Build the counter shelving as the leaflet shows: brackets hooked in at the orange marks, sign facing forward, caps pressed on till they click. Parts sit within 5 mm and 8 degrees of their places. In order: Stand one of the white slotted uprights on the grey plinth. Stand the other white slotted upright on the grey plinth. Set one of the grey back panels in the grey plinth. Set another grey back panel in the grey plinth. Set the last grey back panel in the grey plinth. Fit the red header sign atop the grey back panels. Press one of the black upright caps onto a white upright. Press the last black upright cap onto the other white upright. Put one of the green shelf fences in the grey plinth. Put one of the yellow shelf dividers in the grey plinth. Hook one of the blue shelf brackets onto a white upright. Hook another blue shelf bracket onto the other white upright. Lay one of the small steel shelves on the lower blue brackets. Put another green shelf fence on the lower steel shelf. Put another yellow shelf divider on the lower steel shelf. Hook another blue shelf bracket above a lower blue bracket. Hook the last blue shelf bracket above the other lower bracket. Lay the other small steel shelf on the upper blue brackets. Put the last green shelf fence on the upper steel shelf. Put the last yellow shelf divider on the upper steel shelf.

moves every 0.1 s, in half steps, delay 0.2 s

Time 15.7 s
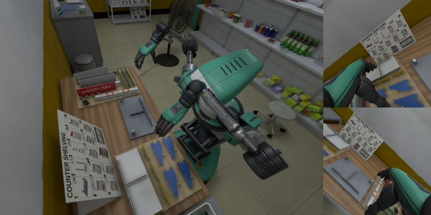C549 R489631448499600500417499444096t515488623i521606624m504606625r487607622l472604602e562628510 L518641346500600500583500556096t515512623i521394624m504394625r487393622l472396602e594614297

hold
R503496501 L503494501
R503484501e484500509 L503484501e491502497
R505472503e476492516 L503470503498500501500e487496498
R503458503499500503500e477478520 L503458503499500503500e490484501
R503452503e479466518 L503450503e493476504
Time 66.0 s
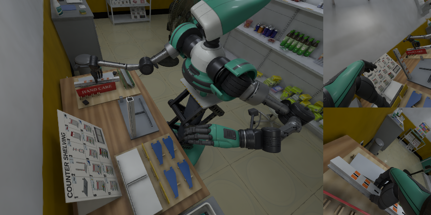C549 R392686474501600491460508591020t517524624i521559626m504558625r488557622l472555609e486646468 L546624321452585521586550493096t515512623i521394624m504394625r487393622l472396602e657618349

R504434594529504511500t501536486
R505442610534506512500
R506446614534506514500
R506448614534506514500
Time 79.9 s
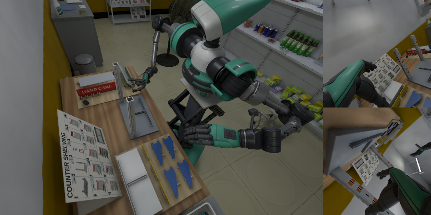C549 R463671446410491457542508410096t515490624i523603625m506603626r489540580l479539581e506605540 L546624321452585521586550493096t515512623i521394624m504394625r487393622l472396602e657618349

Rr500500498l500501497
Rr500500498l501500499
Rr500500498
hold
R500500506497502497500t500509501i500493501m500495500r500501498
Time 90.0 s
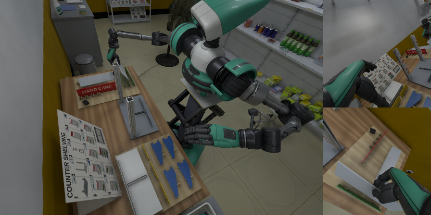C549 R430665499542589519419546464000t515539624i523553625m506553625r490542556l478541551e504629533 L546624321452585521586550493096t515512623i521394624m504394625r487393622l472396602e657618349

R518404439494502508500e480456503
R518404439494500508500e477448501
R518404439494500508500e475458494
R518404439494502508500e470460487
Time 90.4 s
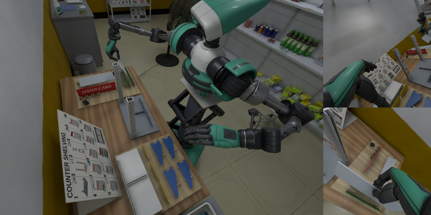C549 R434646486536592516416539462000t515539624i523553625m506553625r490542556l478541551e501622533 L546624321452585521586550493096t515512623i521394624m504394625r487393622l472396602e657618349

R518404439494502508500e465466478
R517404437495500510500e464466474
R518406435493500511500e462468468
R521412430493500511500e460466463
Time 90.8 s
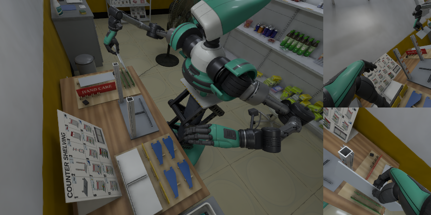C549 R438627473530595513414533462000t515539624i523553625m506553625r490542556l478541551e495614530 L546624321452585521586550493096t515512623i521394624m504394625r487393622l472396602e657618349

R523418423493500511500e461464460
R526430413492500513500e466460461
R528442406491502516500e470456461
R530458401491502516500e472462459
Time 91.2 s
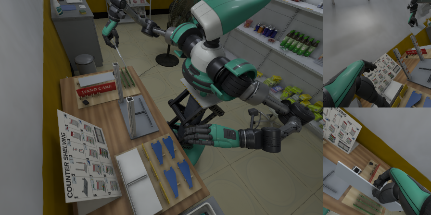C549 R442609459523597509412524460000t515539624i523553625m506553625r490542556l478541551e486607523 L546624321452585521586550493096t515512623i521394624m504394625r487393622l472396602e657618349

R533472396491502516500e468476449
R532488394491500516500e468490443
R532498394491500516500
R532504399491500516500
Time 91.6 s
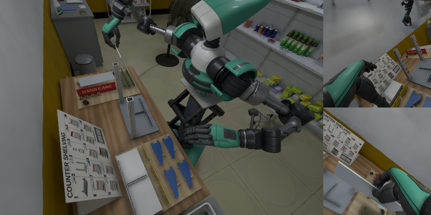C549 R447600439512599503409512460000t515539624i523553625m506553625r490542556l478541551e480600514 L546624321452585521586550493096t515512623i521394624m504394625r487393622l472396602e657618349

R532506401491500518500
R531508403491500518500
R528514408492500515500
R521526436495500510500
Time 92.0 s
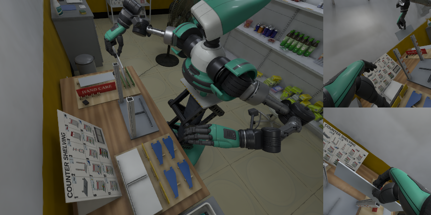C549 R453601418500600497408499460000t515539624i523553625m506553625r490542556l478541551e474599501 L546624321452585521586550493096t515512623i521394624m504394625r487393622l472396602e657618349

R509536472
R503528495
hold
R501500502498500501500
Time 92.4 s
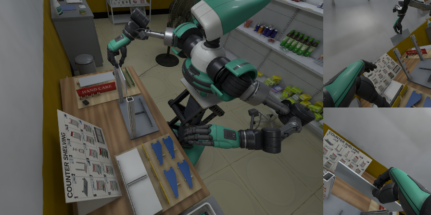C549 R457605404493600493409491460000t515539624i523553625m506553625r490542556l478541551e472601492 L546624321452585521586550493096t515512623i521394624m504394625r487393622l472396602e657618349

Rt501516494r500501500
R500498500
hold
R500492500
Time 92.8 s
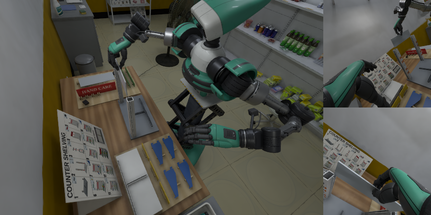C549 R457607404493599492409490460000t515539624i523553625m506553625r490542556l478541551e472602492 L546624321452585521586550493096t515512623i521394624m504394625r487393622l472396602e657618350

R502486499499498498500e500488500
R502486499
hold
hold
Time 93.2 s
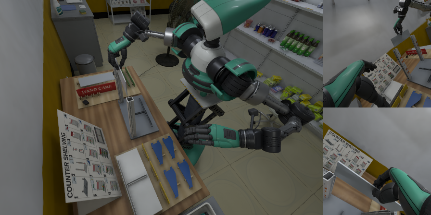C549 R457606404493599492409491460000t515539624i523553625m506553625r490543556l478542551e472601492 L546624321452585521586550493096t515512623i521394624m504394625r487393622l472396602e657618349

hold
R499506498498500501500
R501514497
R500516500
R499512503
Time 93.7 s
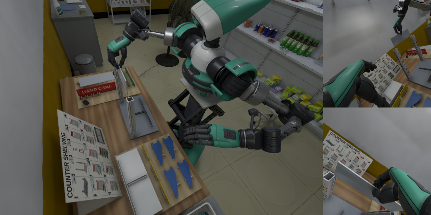C549 R457606404493599492409491459000t515539624i523553625m506553625r490543556l478542551e472601492 L546624321452585521586550493096t515512623i521394624m504394625r487393622l472396602e657618349

R497506505
R497504505503500501500
R501506502505500503500
R503508497505500503500
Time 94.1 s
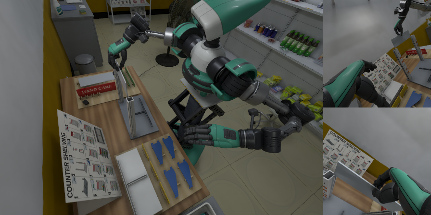C549 R457608404493599491409490460000t515539624i523553625m506553625r490543556l478542551e472602494 L546624321452585521586550493096t515512623i521394624m504394625r487393622l472396602e657618349

R504512494505500503500
R503512495
R501508497
hold
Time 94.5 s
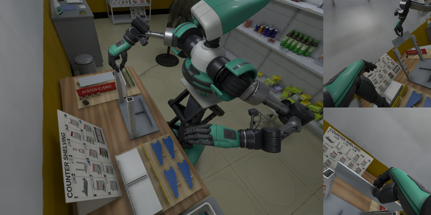C549 R457610404492600495409490459000t515539624i523553625m506553625r490543556l478542551e472602493 L546624321452585521586550493096t515512623i521394624m504394625r487393622l472396602e657618349

hold
hold
R502518499
R502538499503500501500
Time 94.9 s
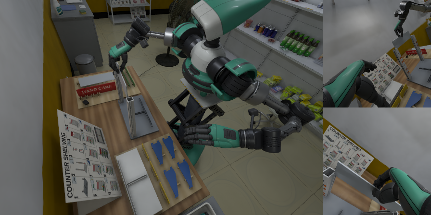C549 R457611403492600495409490459000t515539624i523553625m506553625r490543556l478542551e472603492 L546624321452585521586550493096t515512623i521394624m504394625r487393622l472396602e657618349

R502562499
R499572498
R499582498
R500584500e509530520
